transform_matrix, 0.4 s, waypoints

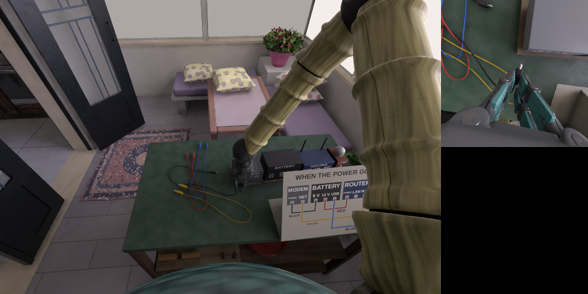R 602 -199 114, 5 1 -100, -26 -97 -2, 11. Base. Head -12 45. Camera 130 -15 851, 69 -15 -71, -21 -98 0
matrix: 0.965 -0.260 0.046 0.602 -0.261 -0.965 0.011 -0.199 0.041 -0.023 -0.999 0.114; gripper: 0.011
base: 0.000 0.000 0.000
head: -0.211 0.786

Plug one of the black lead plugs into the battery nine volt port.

matrix: 0.980 -0.064 -0.189 0.610 -0.065 -0.998 0.004 -0.345 -0.189 0.008 -0.982 0.106; gripper: 0.000
base: 0.000 0.000 0.001
